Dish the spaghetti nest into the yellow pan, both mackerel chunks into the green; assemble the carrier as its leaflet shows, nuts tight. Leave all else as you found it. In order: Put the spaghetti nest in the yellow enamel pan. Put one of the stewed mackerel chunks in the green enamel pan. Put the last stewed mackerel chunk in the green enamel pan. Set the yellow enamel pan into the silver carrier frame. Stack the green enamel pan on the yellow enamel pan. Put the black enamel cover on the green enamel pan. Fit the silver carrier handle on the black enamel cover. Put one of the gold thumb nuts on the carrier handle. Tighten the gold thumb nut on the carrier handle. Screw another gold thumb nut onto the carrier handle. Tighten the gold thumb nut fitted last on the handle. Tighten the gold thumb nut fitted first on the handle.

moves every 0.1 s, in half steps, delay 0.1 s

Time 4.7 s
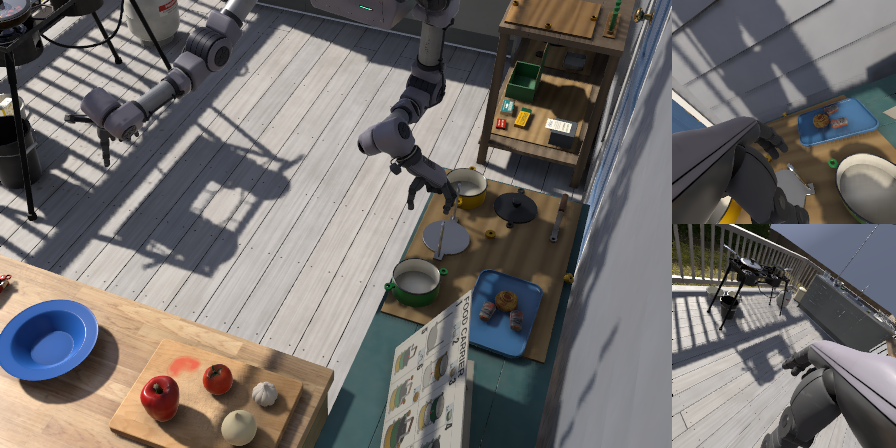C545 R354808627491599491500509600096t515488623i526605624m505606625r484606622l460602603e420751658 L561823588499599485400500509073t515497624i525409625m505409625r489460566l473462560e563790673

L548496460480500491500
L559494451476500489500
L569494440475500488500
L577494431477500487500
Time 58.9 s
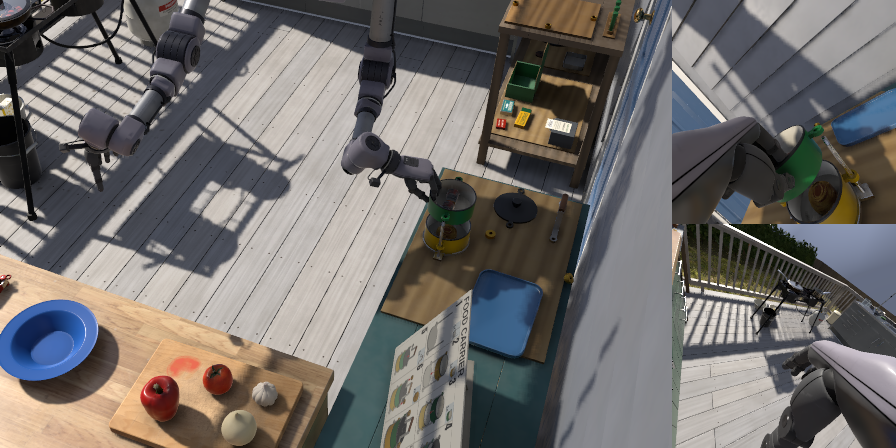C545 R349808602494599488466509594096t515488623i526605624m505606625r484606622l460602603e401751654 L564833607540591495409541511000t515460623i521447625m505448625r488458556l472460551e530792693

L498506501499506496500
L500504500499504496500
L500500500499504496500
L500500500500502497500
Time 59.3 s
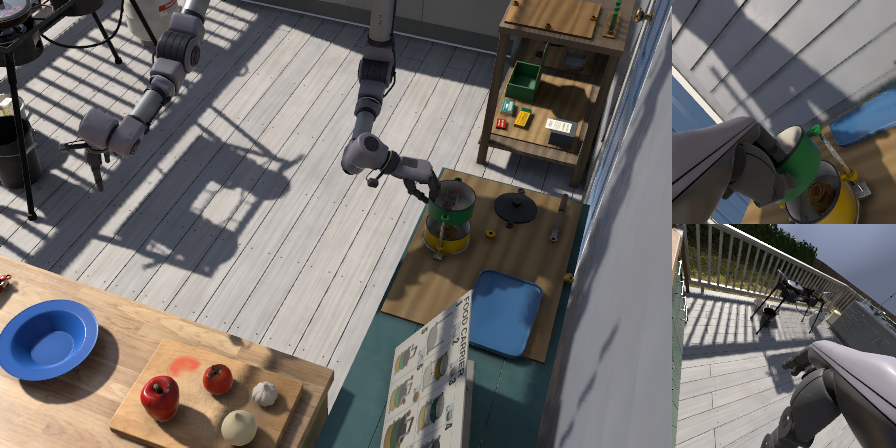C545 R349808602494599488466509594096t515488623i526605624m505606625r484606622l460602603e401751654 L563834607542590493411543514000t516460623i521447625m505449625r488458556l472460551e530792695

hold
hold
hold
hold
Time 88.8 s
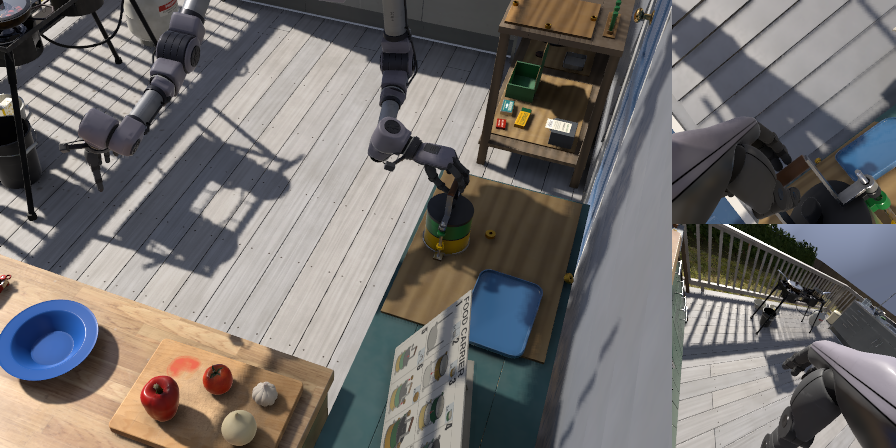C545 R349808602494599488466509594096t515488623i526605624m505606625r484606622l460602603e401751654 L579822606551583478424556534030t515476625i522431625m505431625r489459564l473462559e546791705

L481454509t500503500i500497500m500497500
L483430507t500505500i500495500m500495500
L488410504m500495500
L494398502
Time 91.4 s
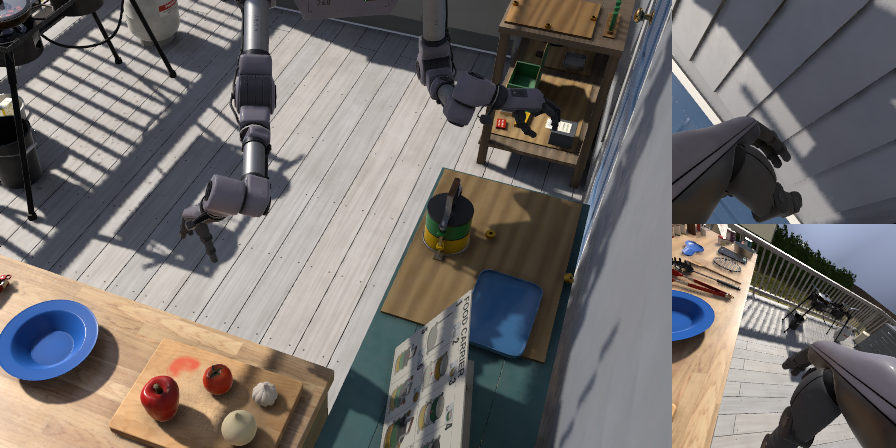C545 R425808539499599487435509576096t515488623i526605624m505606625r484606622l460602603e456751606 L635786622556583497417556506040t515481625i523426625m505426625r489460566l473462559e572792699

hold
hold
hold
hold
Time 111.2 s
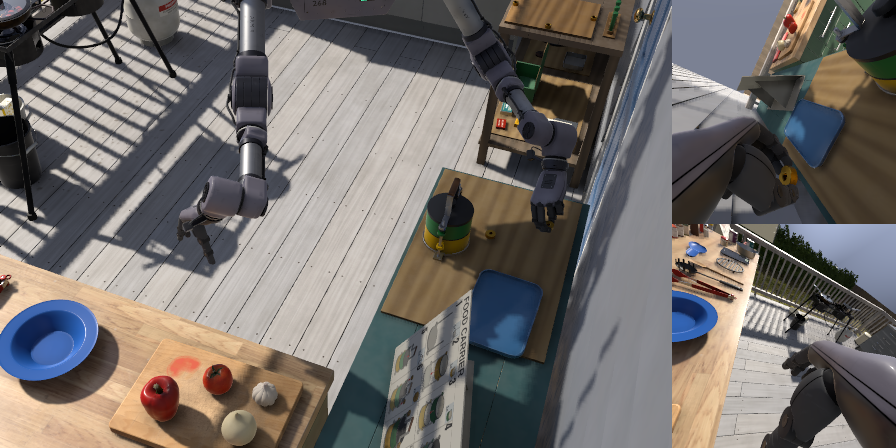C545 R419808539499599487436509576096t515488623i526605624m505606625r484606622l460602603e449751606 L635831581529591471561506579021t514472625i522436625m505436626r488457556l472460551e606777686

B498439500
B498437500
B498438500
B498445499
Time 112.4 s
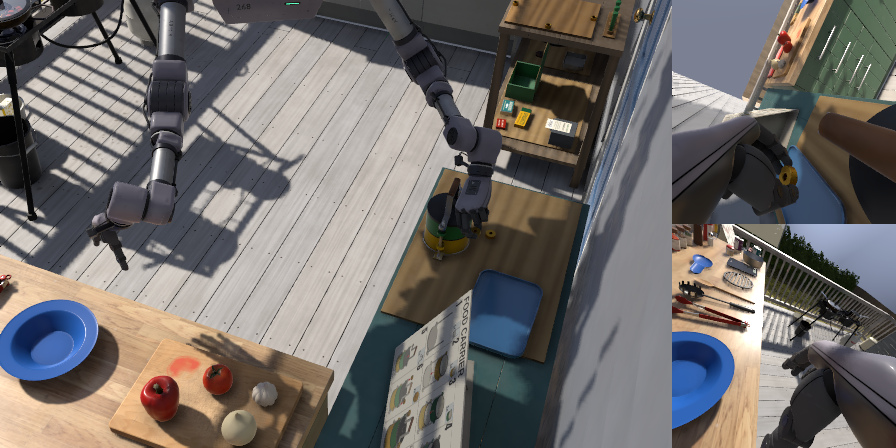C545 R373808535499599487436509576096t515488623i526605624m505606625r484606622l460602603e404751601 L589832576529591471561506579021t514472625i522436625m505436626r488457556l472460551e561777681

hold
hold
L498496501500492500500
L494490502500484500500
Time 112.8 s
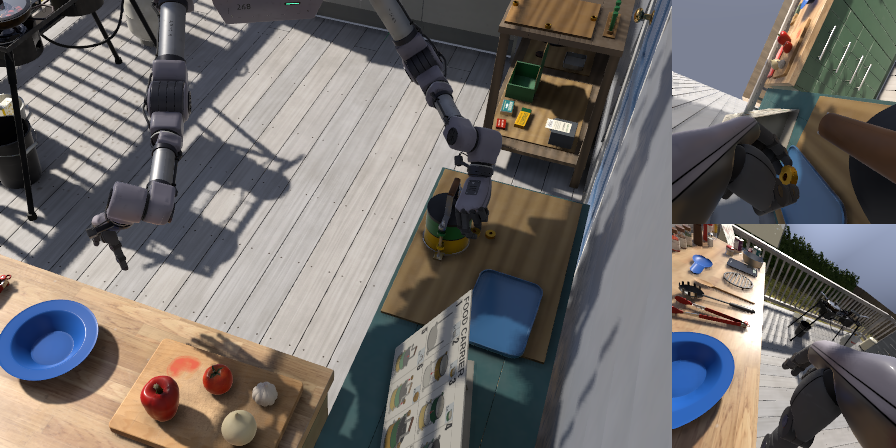C545 R373808535499599487436509576096t515488623i526605624m505606625r484606622l460602603e404751601 L589832576529591471561506579021t515472625i522436625m505437625r488457556l472460551e560778681

L491486505500476500500
L491484505500470500500
L488482503498464501500
L487484504498460501500
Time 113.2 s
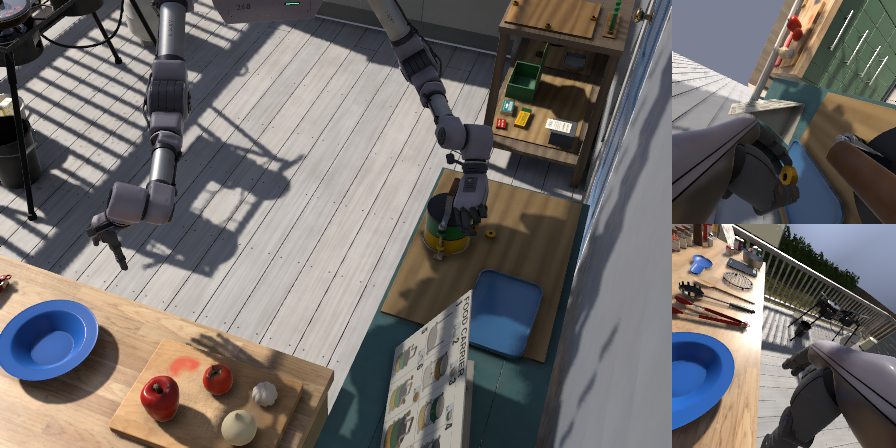C545 R373808535499599487436509576096t515488623i526605624m505606625r484606622l460602603e404751601 L588829577533591475548506588021t515472625i522436625m505437625r488457556l472460551e557780684

L488488503500460500500t500486496i500507498m500507497
L489492505500460500500t500487497i500506499m500507498
L488496503500458500500
L487500506500458500500t501485496i500507498m500508497
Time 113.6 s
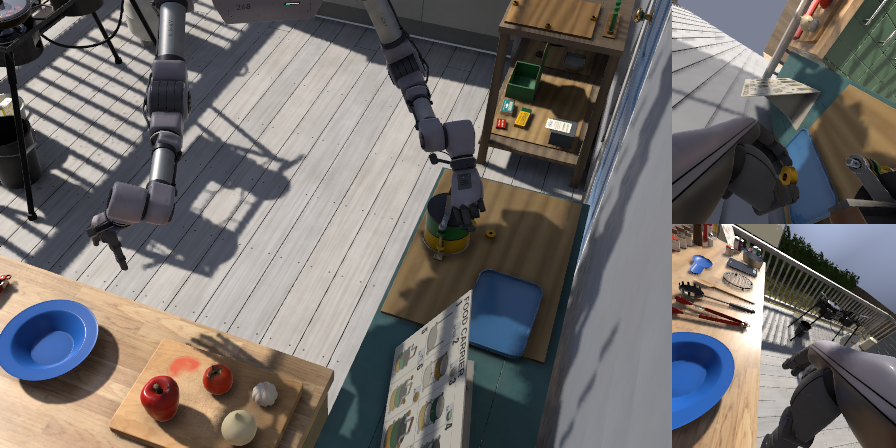C545 R373808535499599487436509576096t515488623i526605624m505606625r484606622l460602603e404751601 L585826578538591486518507598021t514472625i522436625m505436626r488457556l472460551e546785684

L488502503500460500500t501484495i499508497m500509496
L491502505500460500500t501483495
L491502505500458500500
L488500503500460500500
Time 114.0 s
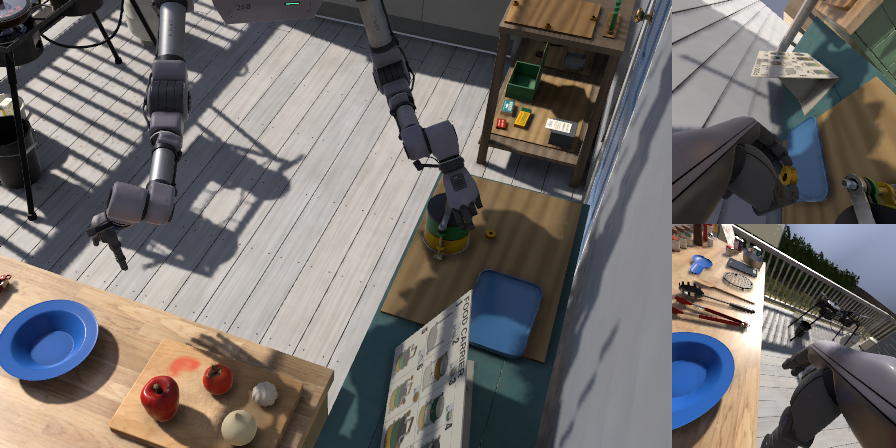C545 R373808535499599487436509576096t515488623i526605624m505606625r484606622l460602603e404751601 L583827579540592496492507599021t514472625i522436625m505437625r488457556l472460551e539788682

L488502503500460500500
L490502503500460500500
L491502505500458500500
L490502503500460500500
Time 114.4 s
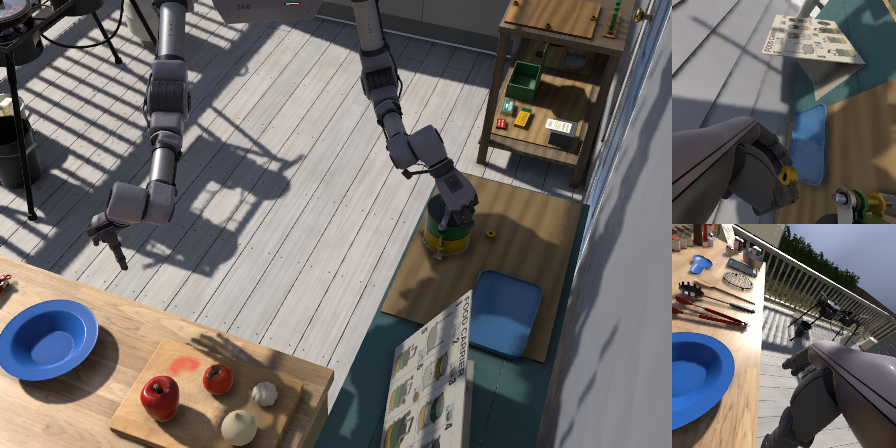C545 R373808535499599487436509576096t515488623i526605624m505606625r484606622l460602603e404751601 L581827581539592507464508593021t514472625i522436625m505437625r488457556l472460551e530789677

L489502505500460500500
L491500505500460500500
L491502505500460500500
L491502505500460500500
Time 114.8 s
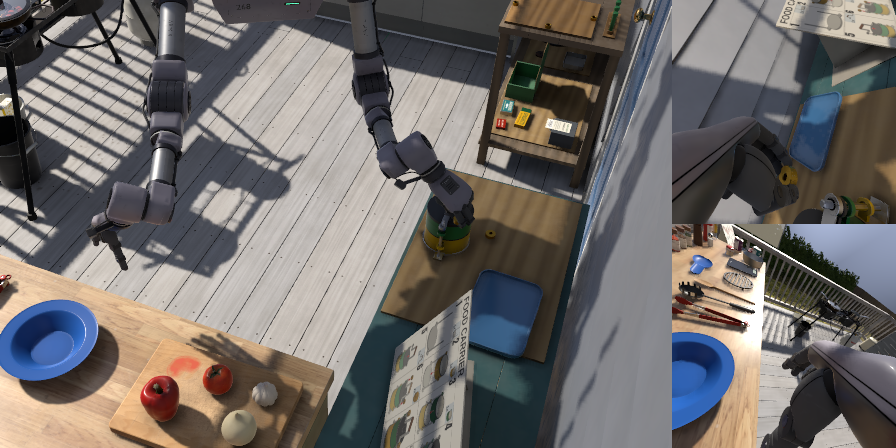C545 R373808535499599487436509576096t515488623i526605624m505606625r484606622l460602603e404751601 L579828582534592518439508579021t514472625i522436625m505437625r488457556l472460551e525789670

L491502505500460500500
L491502505500460500500
L491502505501460502500t501485496i500506498m500508497
L491502505501460502500t501488497i500505499m500506498
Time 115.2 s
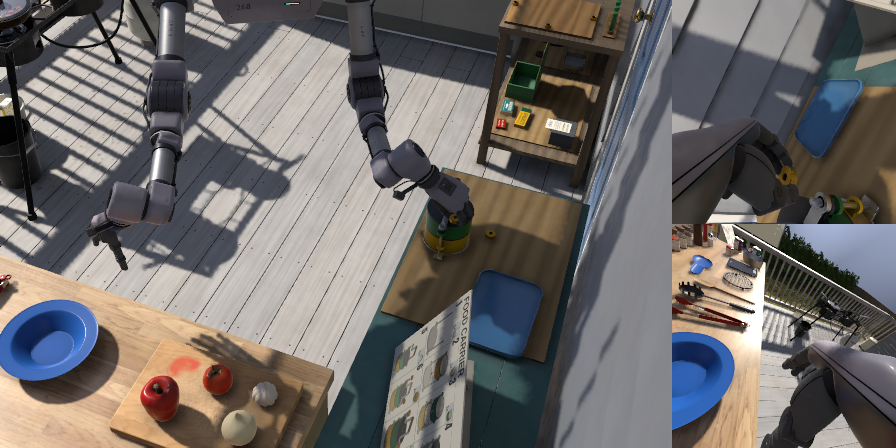C545 R373808535499599487436509576096t515488623i526605624m505606625r484606622l460602603e404752601 L576828583527592527417508555021t514472625i522436625m505437625r488457556l472460551e520787661

L493502504500460500500t501487497i500506499m500507498
L491502505500460500500
L492502507501460502500t501488497m500507497
L493500506501460502500t501487497
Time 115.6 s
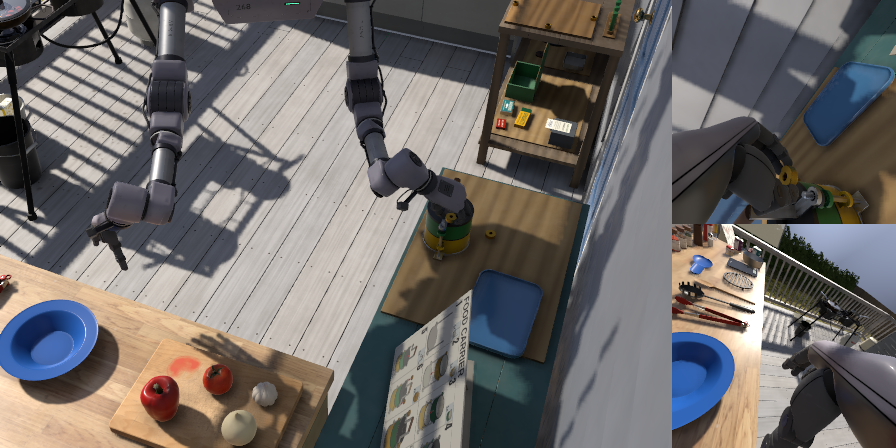C545 R373808535499599487436509576096t515488623i526605624m505606625r484606622l460602603e404752601 L574829585517593533405507529021t514472625i522436625m505436626r488457556l472460551e520784653

L493500504500460500500
L493500504500462500500
L493502506501466502500
L495502506501470502500
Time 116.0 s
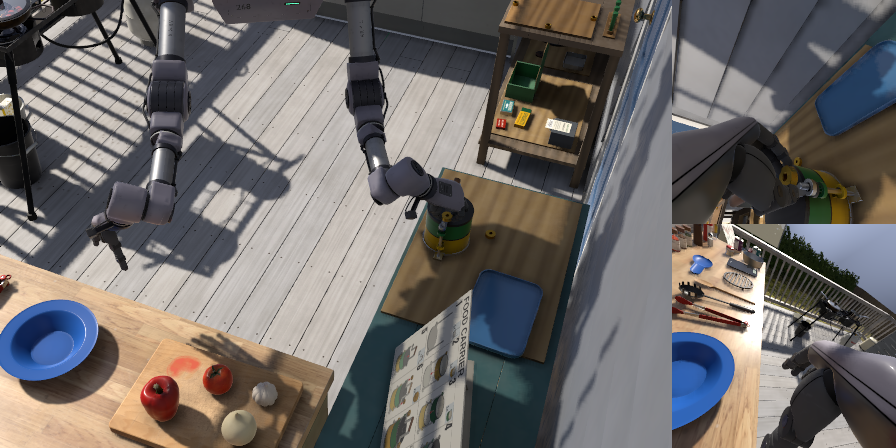C545 R373808535499599487436509576096t515488623i526605624m505606625r484606622l460602603e404752601 L572829586507593537400507502021t514472625i522436625m505437625r488457556l472460551e520780646

L495500504500478500500
L497500503500484500500
hold
hold
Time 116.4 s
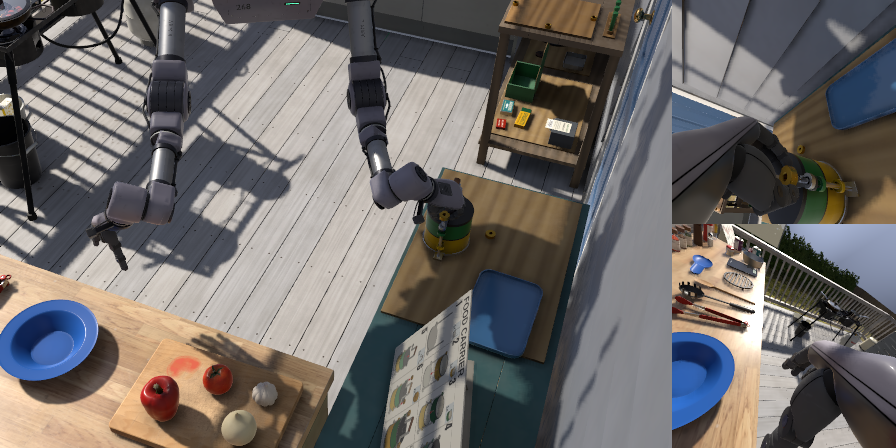C545 R373808535499599487436509576096t515488623i526605624m505606625r484606622l460602603e404751601 L571829587501593537401506487021t514472625i522436625m505437625r488457556l472460551e521778643

hold
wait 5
L502504499498498501500
L502508499496498501500
L502512499496500499500
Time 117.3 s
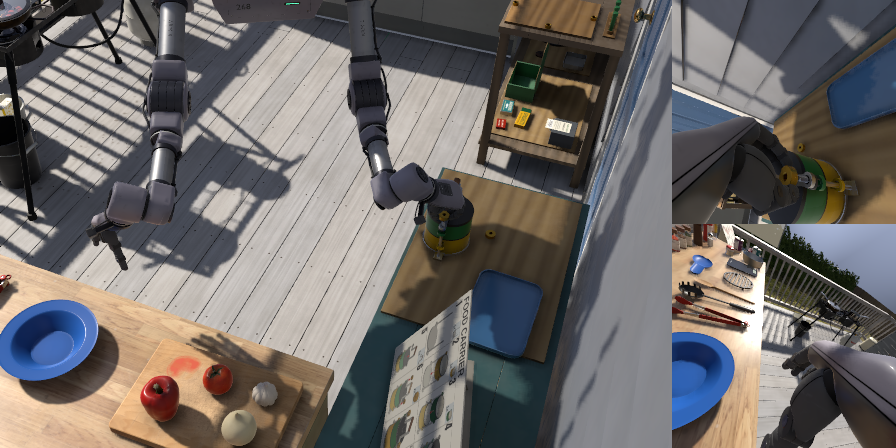C545 R373808535499599487436509576096t515488623i526605624m505606625r484606622l460602603e404751601 L571830587500593536401506486021t514472625i522436625m505437625r488457556l472460551e522778643

L500512500
L500512500
L499512498
L499512498
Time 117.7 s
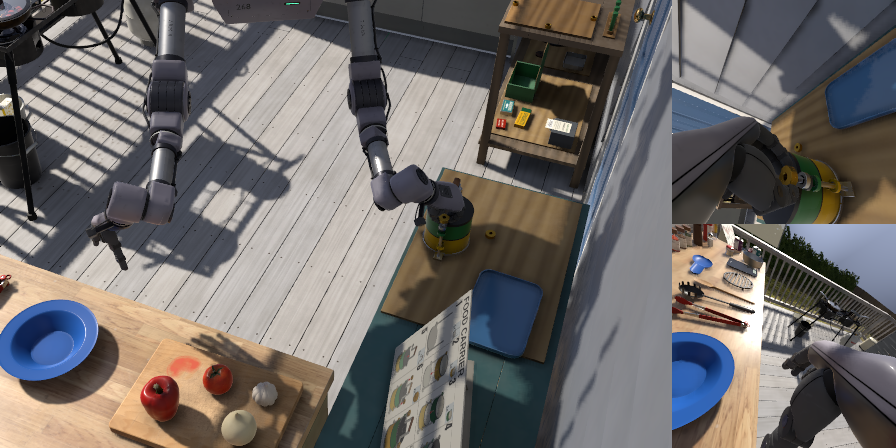C545 R373808535499599487436509576096t515488623i526605624m505606625r484606622l460602603e404751601 L571832587501594535401506486021t514472625i522436625m505437625r488457556l472460551e521778644

L500512500
L500510500
hold
hold
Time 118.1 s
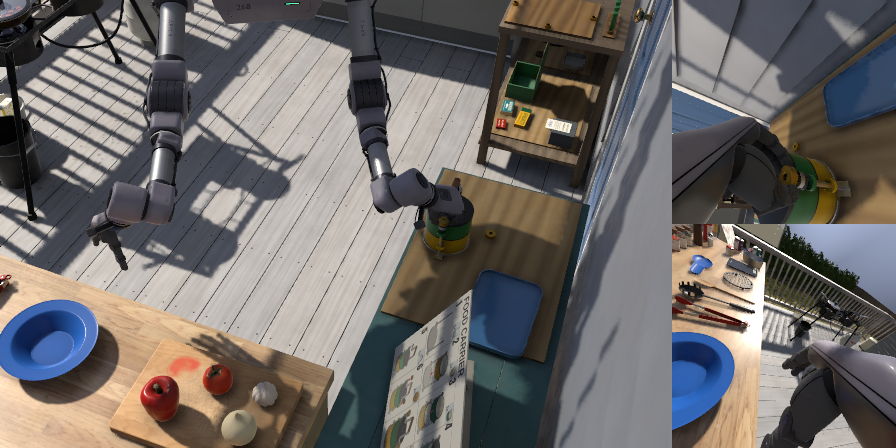C545 R373808535499599487436509576096t515488623i526605624m505606625r484606622l460602603e404751601 L572835587501594535401506486021t514472625i522436625m505437625r488457556l472460551e521778643

L500500500t502485496i500507498m500508497
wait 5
L498502499500548500500t501492498i500503499m500504499
L494502500500594500500t500499500i500501500m500501500
L490502507500620500500t500499500i500499500m500501500
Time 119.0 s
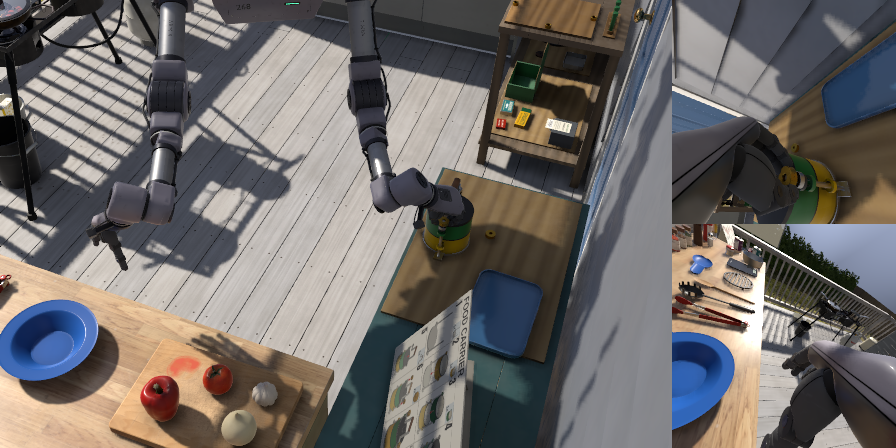C545 R373808534499599487436509576096t515488623i526605624m505606625r484606622l460602603e404751601 L572834586504594535400506496021t514473625i522437625m505436626r488457556l472460551e520780646

L492502509500622500500
L492502509500622500500i500501500
L494500508498620501500
L495500510498624501500
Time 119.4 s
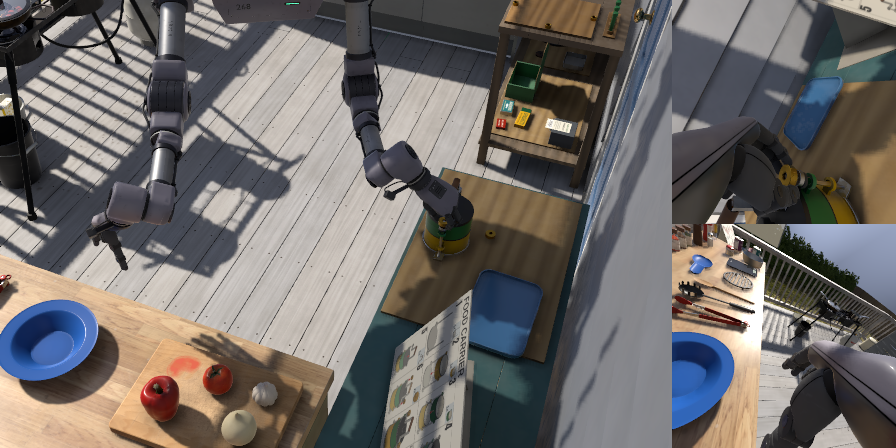C545 R373808535499599487436509576096t515488623i526605624m505606625r484606622l460602603e404751601 L571835587530594518439505579023t514473625i522435626m505435626r488457556l472460551e520791679

L497500511498616501500t500500499i500501500m500500499
L498498507498570501500t500504499i500497499m500496498
L498498501498520501500t500506499i500495499m500494498r500502504l500501503
L497502497500458500500t500504500i500495499m500494499r500501505l501502505
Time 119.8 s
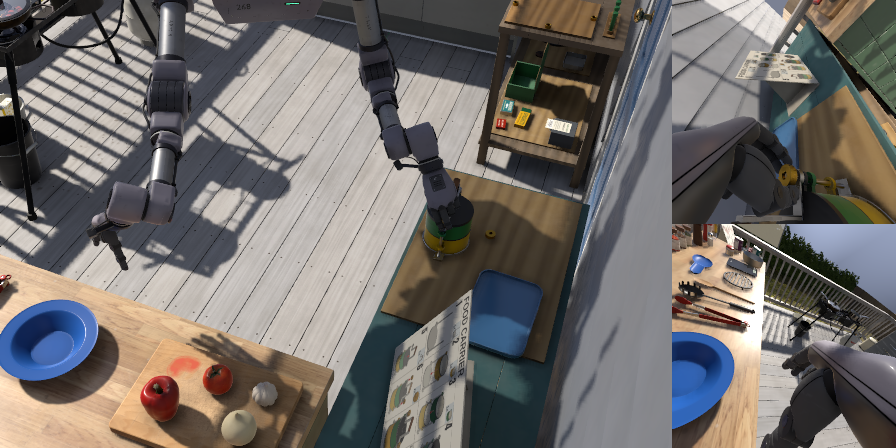C545 R373808535499599487436509576096t515488623i526605624m505606625r484606622l460602603e404751601 L571835588535593496496505600025t514474624i522433626m505434626r488457556l472460551e531790691

L500502494501412498500t501501500i500498500m500497500r500501505l501502506
L499502490500388494500t501499500m500500501r500501505
L501500487502384491500r500501505l500500503
L503500489504378493500r500501504l500500502
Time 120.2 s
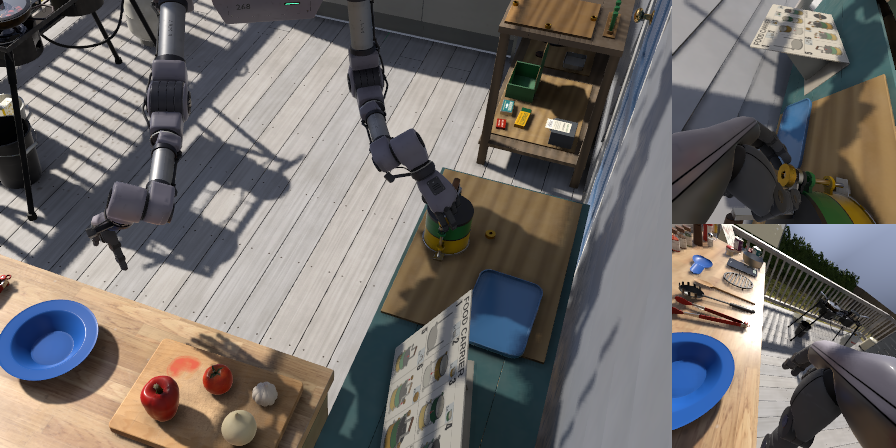C545 R373808535499599487436509576096t515488623i526605624m505606625r484606622l460602603e404752601 L571835587533593517442506581033t515477624i523430625m505429625r489459563l473462557e518790674

L505496490505378494500m500501500l500500502
L508496491505380496500t500496500i500504500m500504500
L509496495503384497500m500505500
L508494498503422497500i500504500m500505500
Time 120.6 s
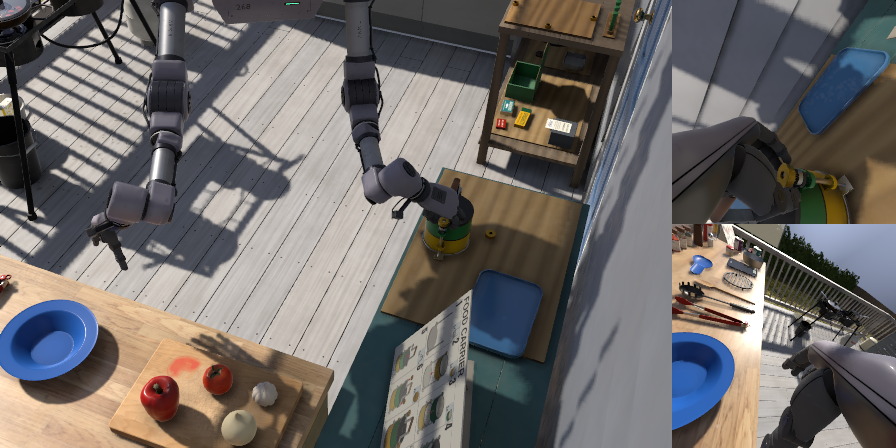C545 R373808535499599487436509576096t515488623i526605624m505606625r484606622l460602603e404752601 L571835587513592538402506520030t515476624i522431625m505431625r489460566l473462560e518783652

L502496501502472499500t500497500i500503500
L495502504501536502500i500501500m500502499
L491504505500588500500t501491498i500503499m500505498r500500498l500500497
L488504510502614499500t501487496i500505498m500507497r500500497
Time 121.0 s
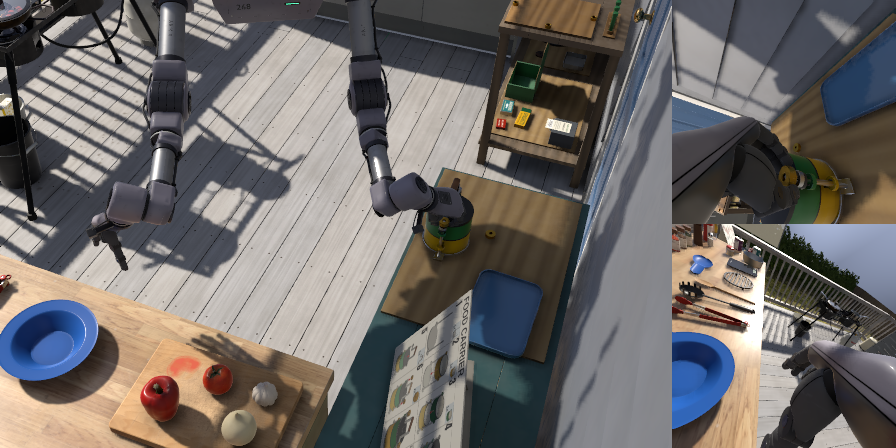C545 R373808534499599487436509576096t515488623i526605624m505606625r484606622l460602603e404751601 L571835586504591540400506497024t515473624i522435625m505434626r489460566l473462560e520778643

L491502511502620499500t501486496i500507498m500507497
L493500512500624500500t500486496i499508498m500509497r500500497l500500498
L496500514498624499500t500486496i499509498m500510496r500500497l500500498
L498500513498622499500l500500498
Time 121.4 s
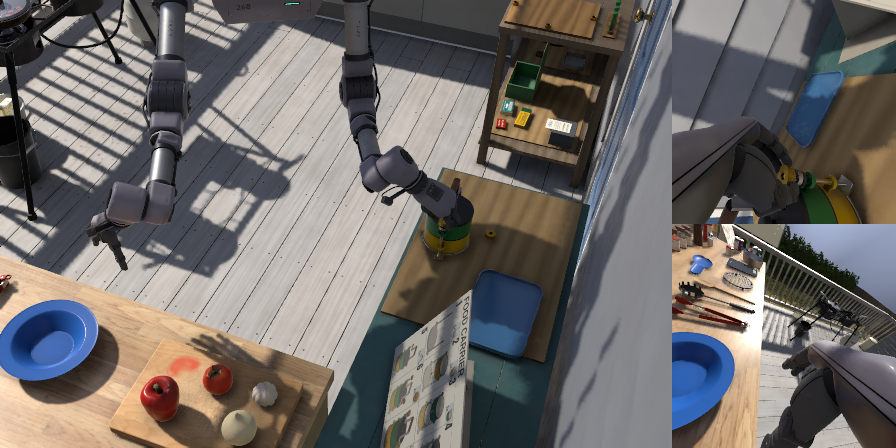C545 R373808535499599487436509576096t515488623i526605624m505606625r484606622l460602603e404751601 L570835587535591521437506578020t516470623i522435625m505434625r489460562l473462556e518791677

L501500512498614499500t500488497i499507498m500508497r500500498l500500498
L502500508498576501500t500495499i500503499m500503499r500499500l500499500
L501498504498528501500t501500500i500499500m500499500r500500501l500500501
L501500498500466500500t500501500r500500502
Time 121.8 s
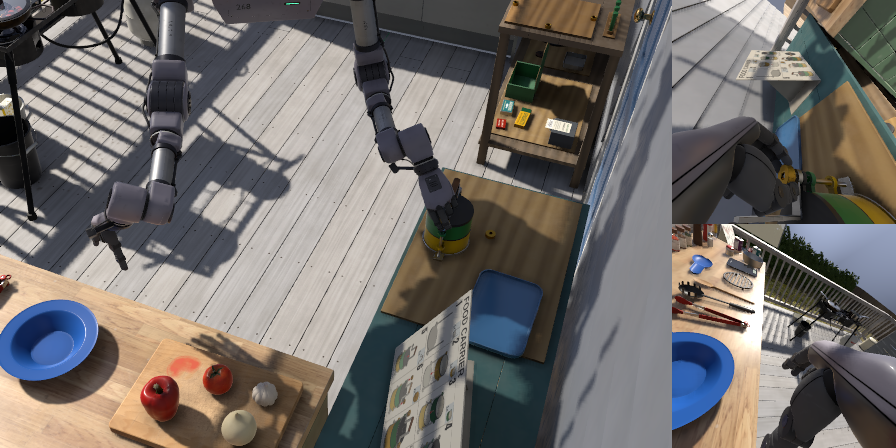C545 R373808535499599487436509576096t515488623i526605624m505606625r484606622l460602603e404751601 L570835588541591495497507600021t516470624i522434625m505434626r489459560l473462555e528791691

L502502493500416500500i500499500m500499500
L501502487500388500500t499501500
L501500489500382500500t500502500i500499500m500499500
L505498490500380500500t500502500
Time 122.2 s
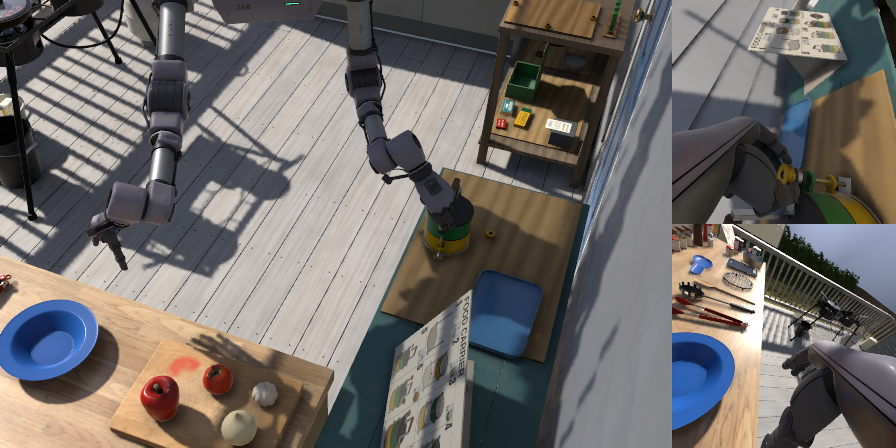C545 R373808535499599487436509576096t515488623i526605624m505606625r484606622l460602603e404752601 L571835587536592518443506582025t516472624i522432625m505432626r489459562l473462555e517790674

L507496490501380498500t499501501m500502500r500500504l500500504
L508496491501380498500t499501500i500501500m500502499
L508496493502382499500t500492498i500505499m500505498r500500502l500500502
L508496498502418499500t499498500i500502500m500501500r500500501l500500501
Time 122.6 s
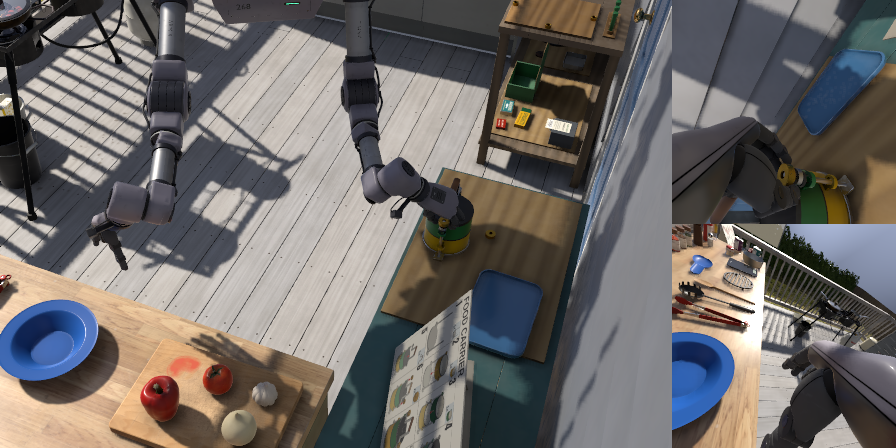C545 R373808535499599487436509576096t515488623i526605624m505606625r484606622l460602603e404752601 L571835587511592538401507513026t515473624i522432625m505433625r489460565l473462559e520780646

L504496501502460499500t500499500m500501500
Lt501492498i500503499m500504498r500500499l500500499
Lt502484495i499507498m500508497r500500497l500500497
L500500500502504499500t501482495i499509498m500509497
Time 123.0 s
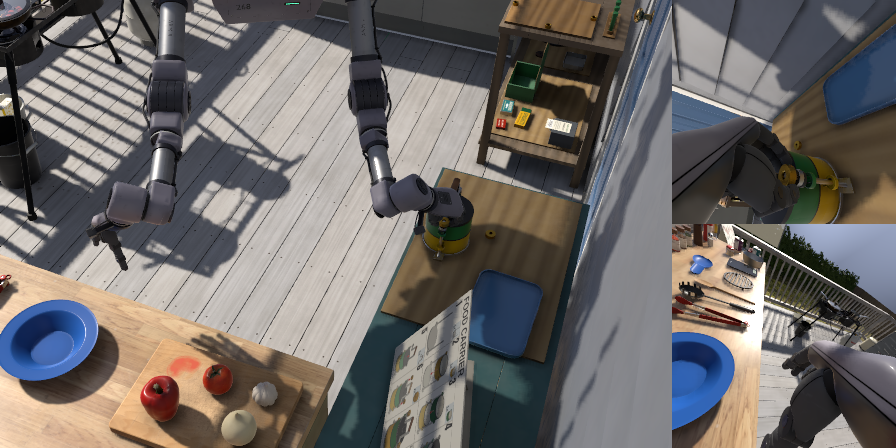C545 R373808535499599487436509576096t515488623i526605624m505606625r484606622l460602603e404752601 L571835587501591541401507486022t516471624i522434625m505434625r489460565l473462559e521775640

L498500501500538500500m500509497r500500497l500500498
L494502502501584502500t501483495i499509498m500509497r500500497l500500498
L492502507500612500500i499507498l500500498
L492500509500620500500t502484495m500508497r500500497l500500498
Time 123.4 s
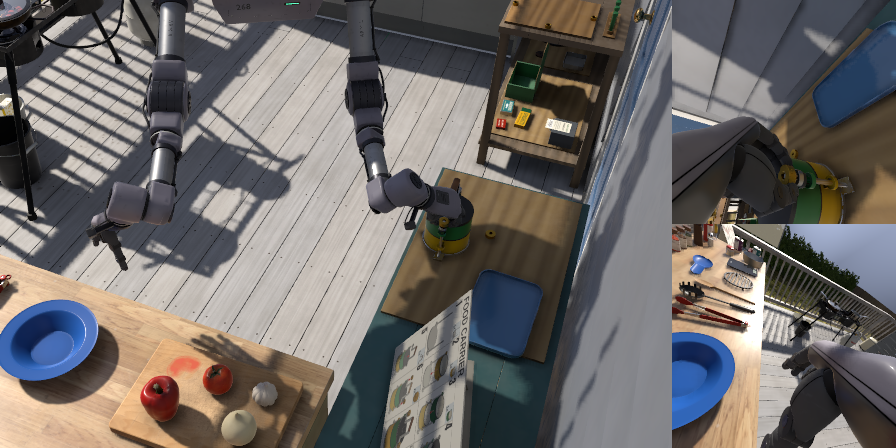C545 R373808535499599487436509576096t515488623i526605624m505606625r484606622l460602603e404751601 L571835587515591538403506523021t515471624i522435625m505435625r489460561l473462555e517785656

L493500510500622500500t502485496i500506498m500507497l500499498
L495502512500622500500t501486496r500499497l500499498
L498502513498620501500l500499498
L501500512498618501500t500489497i500506499m500507498
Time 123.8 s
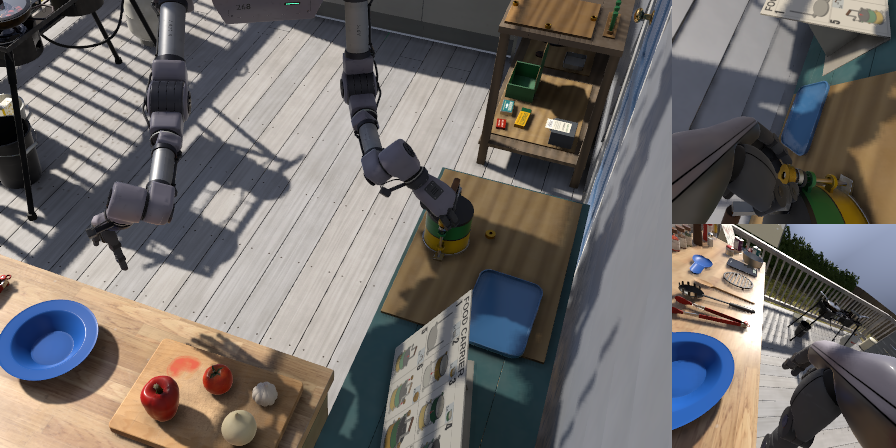C545 R373808535499599487436509576096t515488623i526605624m505606625r484606622l460602603e404751601 L571835587537591519444505583021t516470624i522434625m505434625r488459558l473462553e518791676

L500500508498582499500t500495499i500503499m500503499r500500501l500500501
L501500502498530501500t500501500i500501500m500501500r500501501
L499502496499466502500i500501500m500499500
L500502492501416502500t500501500i500500499
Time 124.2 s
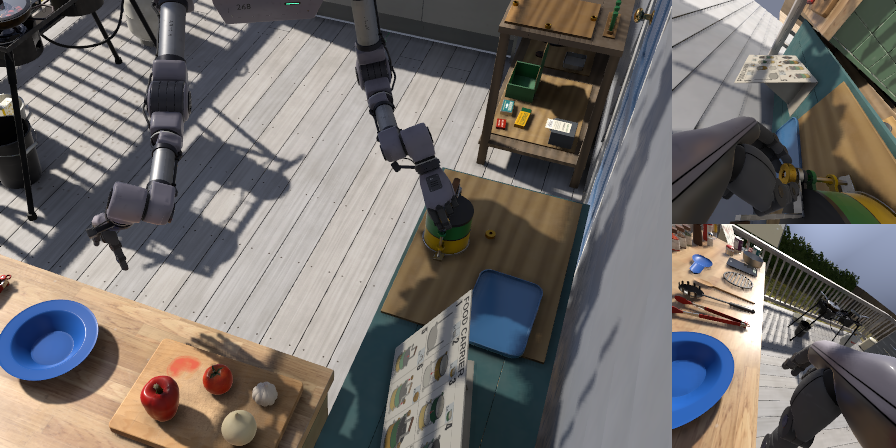C545 R373808535499599487436509576096t515488623i526605624m505606625r484606622l460602603e404751601 L571835588541591497494506600023t516471624i522432625m505433625r488459558l473461553e526791689

L497502488500388500500t500501500i500500499m500499500
L501498487499382498500t500502500i500498500m500498500
L505498488499378498500
L507498490500380500500t499501501m500502500r500500507l500501506
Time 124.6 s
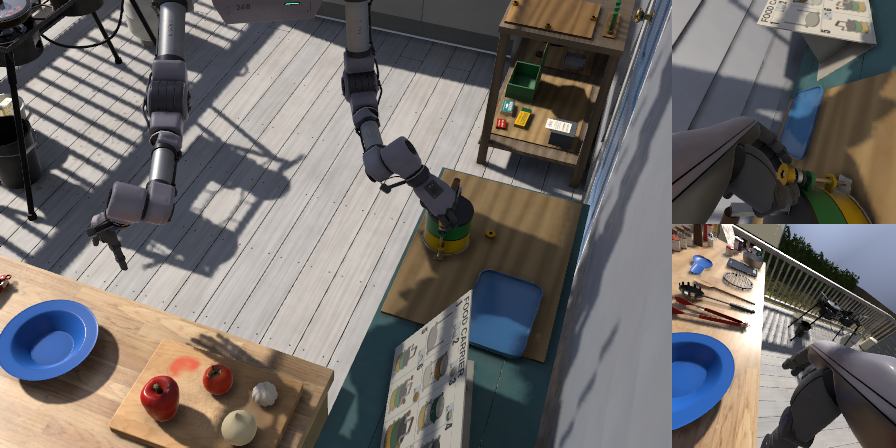C545 R373808535499599487436509576096t515488623i526605624m505606625r484606622l460602603e404752601 L571835587534591522434506575026t516473624i522431625m505432625r488460558l473461553e517790673

L508498491502380499500t499498501i500504500m500504500r500500508
L510496493502384499500i500505500m500504500r500500507
L508494498501420498500t500498500i500501500m500501500
Lt501490497i500503499m500504498r500500499l500500499
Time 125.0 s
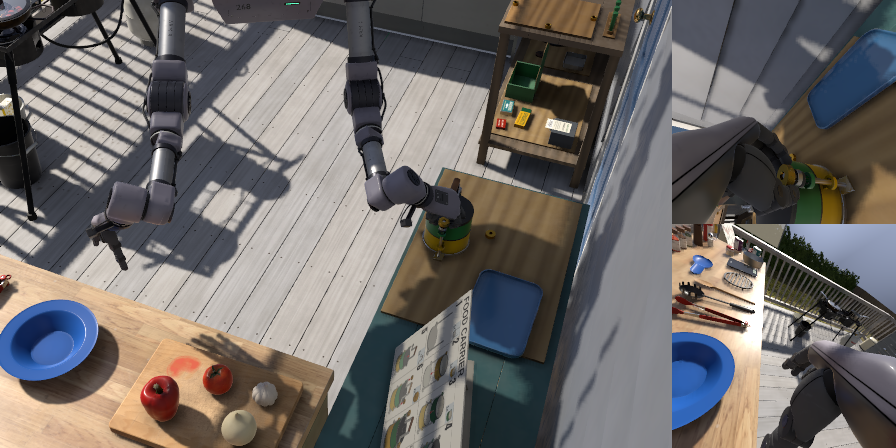C545 R373808535499599487436509576096t515488623i526605624m505606625r484606622l460602603e404752601 L572835586503592540400506493024t514473625i522434625m505434626r489460566l473462559e521776641

L497502503502528499500t502483495i500505498m500507497r500500497l500500497
L492502502502582501500t501489497i500503499m500505498
L492502507500614500500t501489497m500505498r500500497l500500498
L492500509500620500500t501488497i500503500m500507498r500500497l500500498
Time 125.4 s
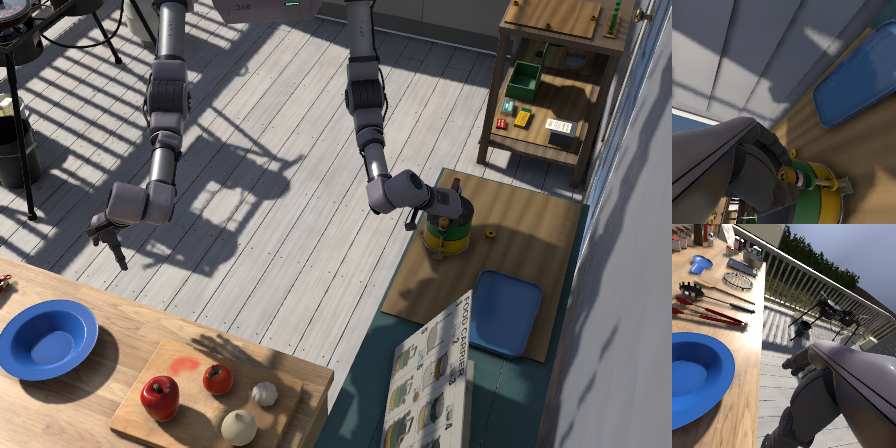C545 R373808535499599487436509576096t515488623i526605624m505606625r484606622l460602603e404751601 L571835586511591540401506512021t515471624i522435625m505434625r489460564l473462557e519781648

L495500510500624500500t501485496i500505499m500508497l500500498
L497500511500620500500i500506498r500500497l500500498
L499500511498622499500t500487496m500507497l500499498
L499500511498620501500t499490497i500504499m500506498
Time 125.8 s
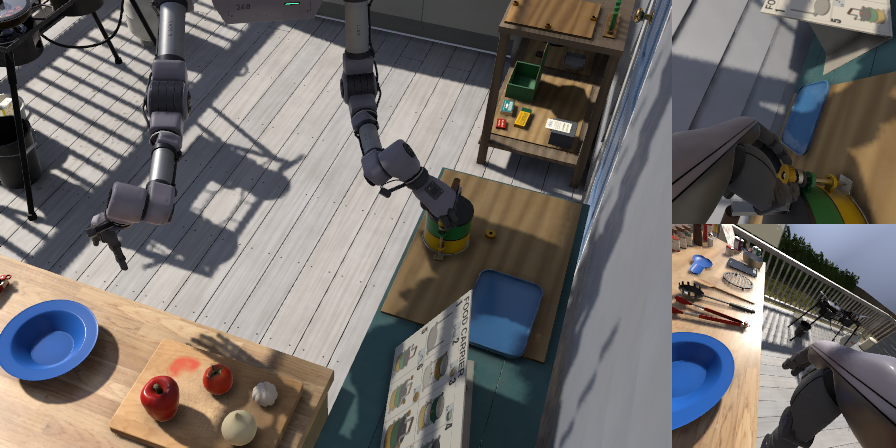C545 R373808535499599487436509576096t515488623i526605624m505606625r484606622l460602603e404751601 L571835587536591519443505582021t516470624i522434625m505435625r489460560l473462555e518791676

L500498508498582501500t500496499i500502500m500502499r500500501l500500499
L501498502498532501500t500501500i500500501m500501500l500501501
L499502496498468501500m500499500
L500502492498416501500t500501500i500500499
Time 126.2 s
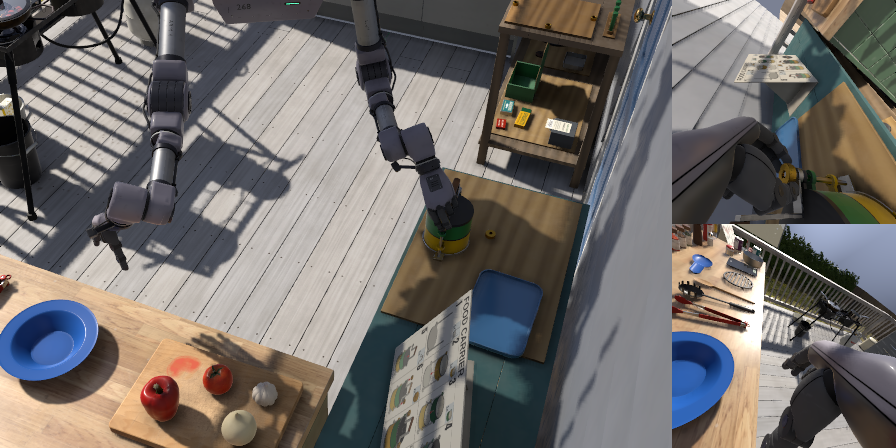C545 R373808535499599487436509576096t515488623i526605624m505606625r484606622l460602603e404751601 L571835588541591497494506600023t516471624i522433626m505434626r489460560l473462554e526791689

L499502488500388500500t500501500i500500499m500499500
L502498487500382500500t500502500i500498499m500498499
L505498490499382498500t500503500i500497500
L508498491501378498500t499501500i500499501m500502500r500500506l500500505
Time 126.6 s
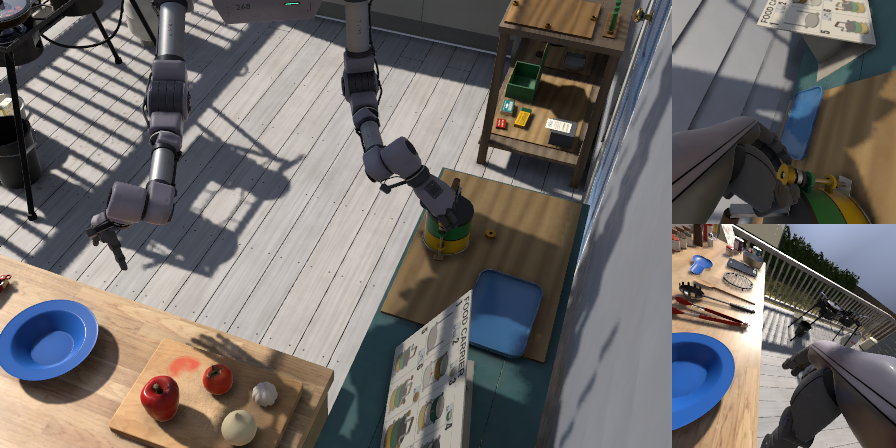C545 R373808535499599487436509576096t515488623i526605624m505606625r484606622l460602603e404752601 L571835587531592525427506568027t516473624i522431625m505432625r489460560l473462554e517789667

L508498491502380499500i500503500m500504500
L510496493502384499500t499500500i500504500
L508494498502416499500i500502500m500501500
L502496499502464499500t501493499i500502500m500502499r500500499
